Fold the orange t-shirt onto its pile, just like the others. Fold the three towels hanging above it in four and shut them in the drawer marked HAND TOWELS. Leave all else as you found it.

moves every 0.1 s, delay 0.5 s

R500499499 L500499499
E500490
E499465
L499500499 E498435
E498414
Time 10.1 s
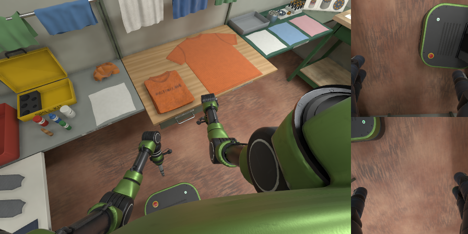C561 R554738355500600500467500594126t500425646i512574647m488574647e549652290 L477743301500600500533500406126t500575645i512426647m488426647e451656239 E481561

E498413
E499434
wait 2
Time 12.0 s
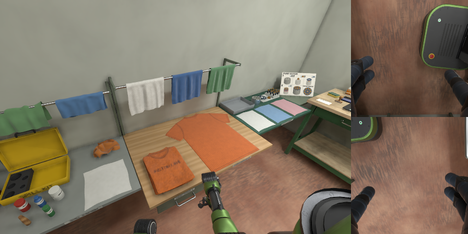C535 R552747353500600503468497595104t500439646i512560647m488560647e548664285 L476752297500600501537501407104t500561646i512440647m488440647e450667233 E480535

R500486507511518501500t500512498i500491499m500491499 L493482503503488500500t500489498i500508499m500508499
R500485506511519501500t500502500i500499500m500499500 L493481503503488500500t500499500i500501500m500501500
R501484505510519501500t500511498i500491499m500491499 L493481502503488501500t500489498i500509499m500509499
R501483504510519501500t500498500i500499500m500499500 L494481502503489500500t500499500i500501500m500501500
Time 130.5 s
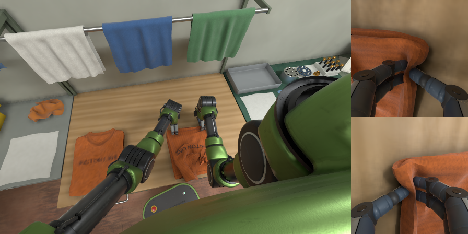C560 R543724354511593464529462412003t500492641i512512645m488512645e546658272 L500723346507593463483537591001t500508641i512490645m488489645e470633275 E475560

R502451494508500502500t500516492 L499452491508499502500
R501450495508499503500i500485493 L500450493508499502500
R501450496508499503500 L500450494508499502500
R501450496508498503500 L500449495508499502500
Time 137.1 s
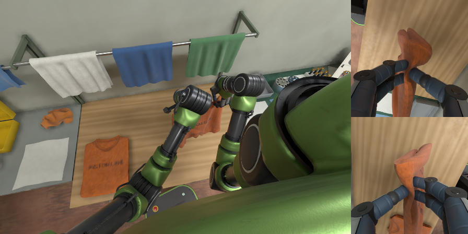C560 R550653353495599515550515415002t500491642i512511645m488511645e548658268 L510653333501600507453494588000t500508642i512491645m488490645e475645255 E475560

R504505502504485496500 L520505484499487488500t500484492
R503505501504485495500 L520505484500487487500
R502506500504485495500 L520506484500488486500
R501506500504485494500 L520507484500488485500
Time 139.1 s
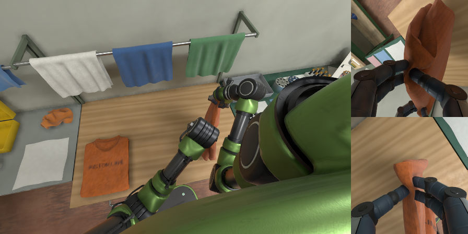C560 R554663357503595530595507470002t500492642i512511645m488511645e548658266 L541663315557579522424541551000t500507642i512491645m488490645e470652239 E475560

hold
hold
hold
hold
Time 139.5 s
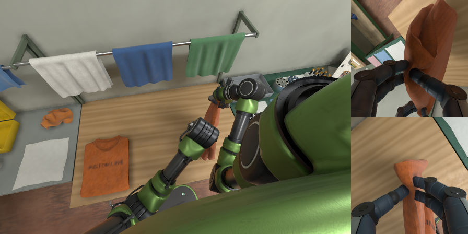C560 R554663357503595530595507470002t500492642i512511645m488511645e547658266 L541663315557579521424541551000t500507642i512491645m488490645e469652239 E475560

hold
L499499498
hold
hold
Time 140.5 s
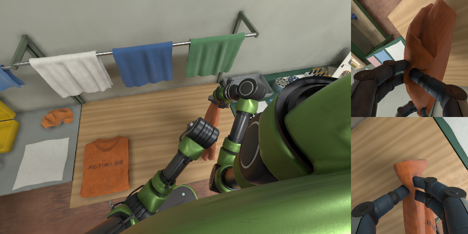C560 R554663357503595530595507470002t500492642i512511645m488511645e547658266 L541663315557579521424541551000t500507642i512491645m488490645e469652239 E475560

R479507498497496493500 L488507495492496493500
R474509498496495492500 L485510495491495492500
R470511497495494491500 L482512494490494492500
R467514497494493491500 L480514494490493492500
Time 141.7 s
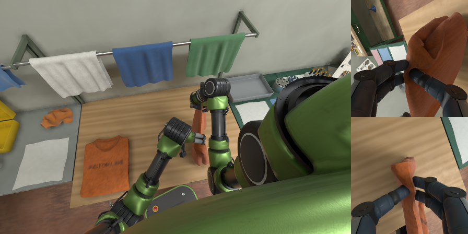C560 R534673355522596519597481486002t500492642i512511646m488511645e546658266 L529673311570571512429565526000t500507642i512491645m488490645e459656234 E475560

R466530497493496495500 L473530496494495502500
R465532497493496495500 L472532496494495503500
R465533497493496495500 L472533496494495504500
R465534497493496496500 L471534496495496505500
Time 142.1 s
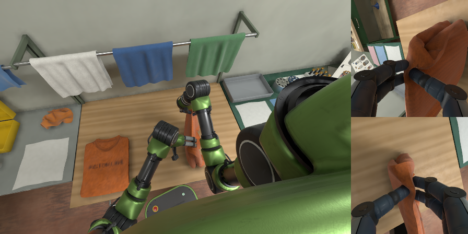C560 R521681354530594514595471493002t500492642i512511646m488511645e545658269 L520681310571569511430570514000t500507642i512491645m488490645e454657229 E475560

R465534497494497496500 L471535497495496505500
R466535497495497497500 L470535496496496505500
R465535496497497498500 L470534496497497504500
R465534496498498499500 L469534495498498503500
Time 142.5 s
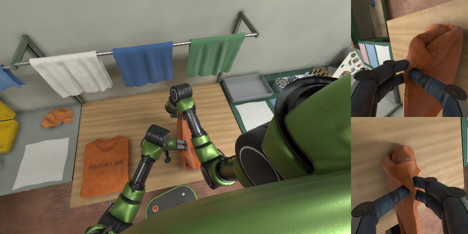C560 R511691353535593508593464500002t500492642i512511646m488511646e542658273 L511691309569571510428569506000t500507642i512491645m488490645e451658225 E475560

R465534495499498500500 L468534495498498503500
R465533495501498500500 L467534495499498503500
R465534495 L467534495
R464534495503498500500 L466534494500498502500
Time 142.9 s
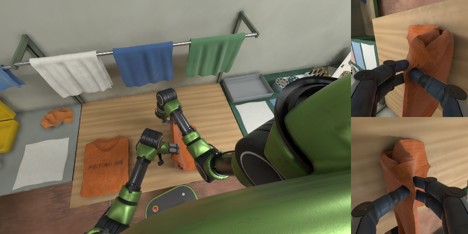C560 R499703352541591502591459507001t500493642i512511646m488511646e536656279 L501703308565576508424565498000t500507642i512491645m488490645e450658223 E475560

R463534495503499501500 L465535494499498502500
R463535494504499501500 L465535494499498503500
R463534494505499501500 L465535495
R464533494505498502500 L465534494500499502500
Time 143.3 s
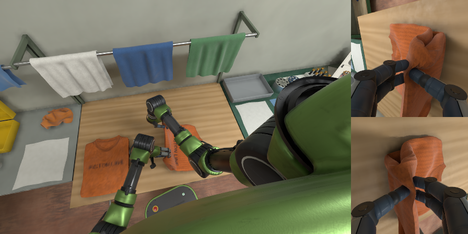C560 R486716351542591501590458510001t500493642i512511646m488511646e531654283 L490716307562578508422562494000t500507642i512491645m488490645e448658220 E475560

R466531494506499502500 L467532495
R470528495506499502500 L470528495500499502500
R474525496506499502500 L474524496
R479520496505499502500 L479520496
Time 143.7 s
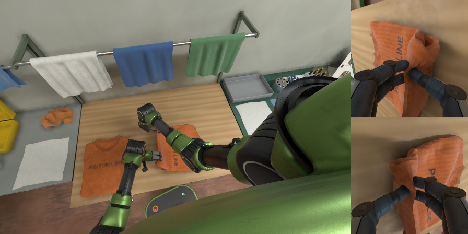C560 R473729350543590504590457510001t500493642i512511646m488511646e523652287 L477728305560579508421561492000t500507642i512491645m488490645e447658217 E475560

R483515496 L483516497
R489510498503500501500 L489511497
R493506498 L493507498
hold
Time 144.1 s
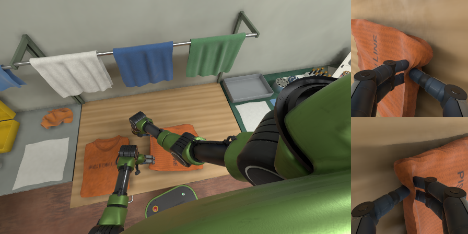C560 R460742348542590512590457508001t500493642i512511646m488511646e513647292 L464741303559580508420559491000t500507642i512491645m488490645e447658218 E475560

R499500499
L500499499
hold
hold
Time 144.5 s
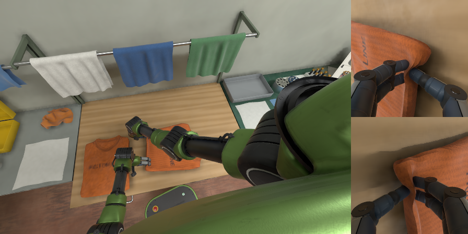C560 R454747347541590516590458506001t500493642i512511646m488511646e504641295 L458747303558581509420559491000t500507642i512491645m488490645e447658220 E475560

hold
Rt500516492
Rt500510495i500489495m500489495 Lt500490496i500509496m500510496
R501499500499500500500t500495501i500502499m500502499 L501500499499500501500t500505501i500496500m500497500
Rt500489504i500506501m500506501 L500500499t500510503i500492501m500493501
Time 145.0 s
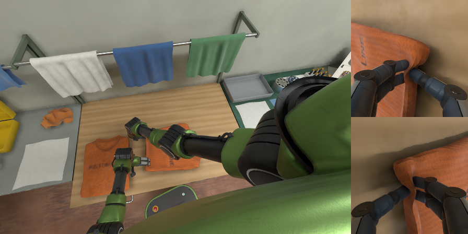C560 R453748347541590516591458506001t500493642i512511646m488511646e502639296 L458747302558581509420559491000t500507642i512491645m488490645e447658220 E475560

R500498500498500501500t500479504i500516501m500516501 L499499499499500502500t500520503i500482502m500484501
R499499498498500501500t500478503i500518501m500518501 L499499499499500502500t500523503i500481502m500481501
R498498498498500501500t500487501i500512501m500512501 L498498499499500503500t500514501i500488501m500488501
R498498498498500501500t500496500i500505500m500504500 L498498499499500503500t500504500m500495500
R497497498498500502500t500501500 L496498499500500503500
R496497498499500502500i500499500 L495498498500500503500
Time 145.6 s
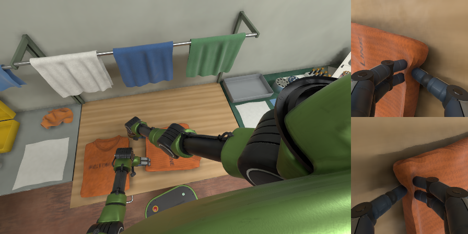C560 R453748347540590516591458506012t500486644i512514646m488515646e501639297 L457748302557582508419558490010t500514644i512486645m488486646e447658220 E475560

R493496497500500503500 L492497498500500504500
R490495497500500503500 L490496497499500504500
R489494496499500504500 L489495497499500504500
R490493497499499504500 L488494497499500504500
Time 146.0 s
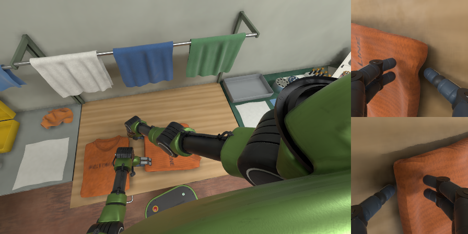C560 R452748347539591513591459507042t500470646i512528647m488529647e501638298 L456747302555583507417555490041t500530645i512472647m488472647e447658220 E475560

R493492497500499504500 L488493497500500505500
R496490498500500504500 L488491497500500505500
R501485498500500505500 L489487499499500506500
R504480499501500507500 L490483501499500506500
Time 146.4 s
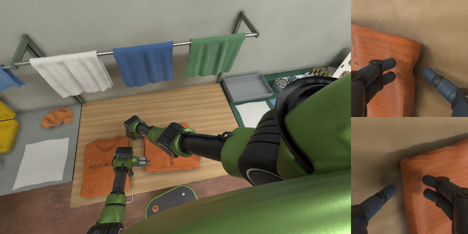C560 R449747346537592513592462508040t500471646i512528647m488528647e501638298 L454746302551586507415552489040t500529645i512472647m488472646e447658219 E475560

R507475499501499508500 L490480503499500506500
R508472499502499508500 L490478504500500505500
R509471499502499508500 L489477505499500505500
R511472499502499507500 L489477505499500505500
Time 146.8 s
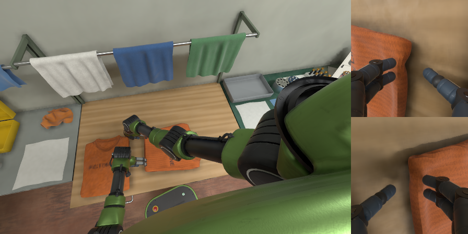C560 R446744346532594512594467509040t500471646i512527647m488528647e503640295 L449744301547588506412547489040t500529645i512472647m488472646e447658218 E475560

R512475499501499506500 L488479506499500506500
R513480499501499505500 L487482506500500505500
R516484499500499505500 L485485506500501505500
R522488500500500504500 L484488506499500504500
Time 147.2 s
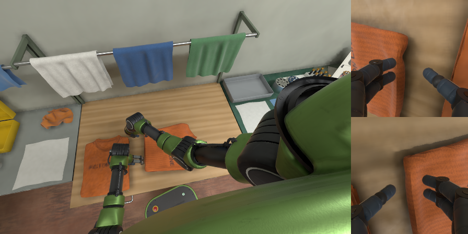C560 R447736345523596513596475509040t500471646i512527647m488528647e514648288 L445738302540591505409541489040t500529645i512472647m488472646e447658217 E475560

R529489501499500504500 L483489507499500504500
R536490502499500504500 L482489507499500504500
R542491503 L481489508500500504500
R547492503500499503500 L480489508500500504500
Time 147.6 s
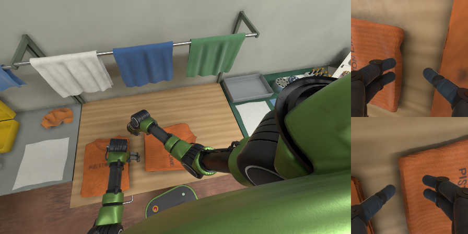C560 R451727345515598516598483510040t500471646i512527647m488528647e523653283 L440730304534594505407535488040t500529645i512472647m488472646e447658218 E475560

R551493504 L479490508500500504500
R554493504500500503500 L478491509
R556494505500500502500 L477492510500500503500
R556495504500500502500 L476493510499500503500
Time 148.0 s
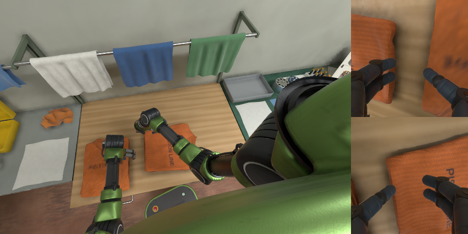C560 R460723346510598515599489510040t500471646i512527647m488528647e532656278 L434726306530595504405530488040t500529645i512472647m488472646e446658221 E475560

R555496504500500502500 L475494511499500504500
R553497503 L475495510
R550498503500500501500 L477496509500500503500
R548499502500499501500 L481497508
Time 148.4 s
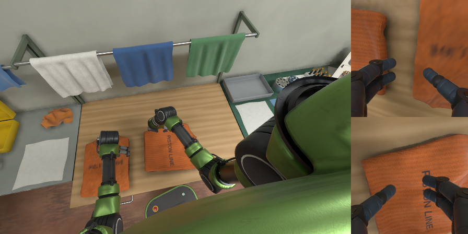C560 R479720348505599515599493511040t500471646i512527647m488528647e541658271 L425723310526597503404526488040t500529645i512472647m488472646e445658225 E475560

R546500502 L486498506
R545500502500500501500 L491499503
R545500502499500501500
R545500501499500501500 L499499500
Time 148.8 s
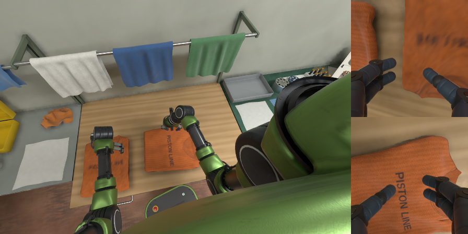C560 R497719349502599515599496511040t500471646i512527647m488528647e546658263 L417721314523597502403523488040t500529645i512472647m488472646e443657231 E475560

R545499501500500501500
R545500501
R545500501500500500500 L500500499
R545500501500500500500
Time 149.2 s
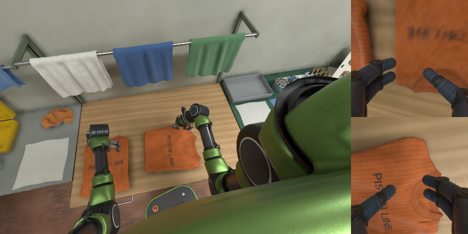C560 R515719351500599514599498512040t500471646i512527647m488528647e547658260 L411720316521598502403521488040t500529645i512472647m488472646e441656234 E475560

R544499500
R542499500500500500500
R536499500 L500499499
R530499500500500500500
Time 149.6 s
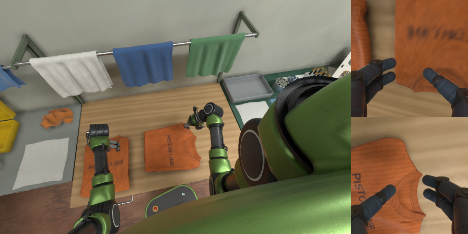C560 R529719351498599514599500512040t500471646i512527647m488528647e547658259 L411720316521598502403521488040t500529645i512472647m488472646e441656234 E475560

R521500500
R513500499
R506499500
R503499499
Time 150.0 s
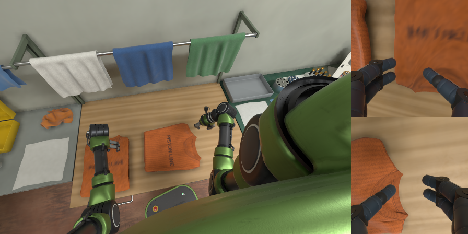C560 R545719352497599514599501512040t500471646i512527647m488528647e547658261 L411720316521598502403521488040t500529645i512472647m488472646e441656234 E475560

R501499499
hold
hold
hold
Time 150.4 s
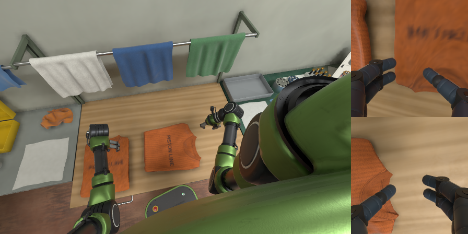C560 R554720352497599514599501512040t500471646i512527647m488528647e547658264 L411720316521598502403521488040t500529645i512472647m488472646e441656234 E475560

hold
L501500500
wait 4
B500504493
B499511481
